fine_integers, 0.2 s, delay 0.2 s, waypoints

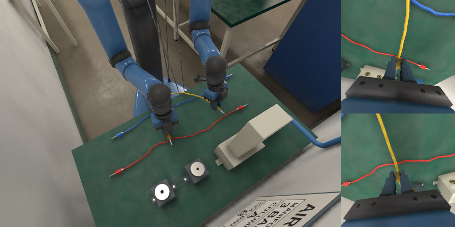R 479 -187 81, 25 -5 -97, 20 98 0, 17. L 478 68 81, 25 6 -97, -21 98 1, 17. Base. Camera 719 -290 767, -41 21 -89, 51 86 -3
47905,-18671,8073,2912,28704,-410,1658,47770,6784,8075,-3069,28675,498,1655,0,0,0

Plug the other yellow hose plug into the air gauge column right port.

53520,-16013,6530,9,28786,22,0,53548,-1683,6468,-197,28814,14,0,29,9,-6
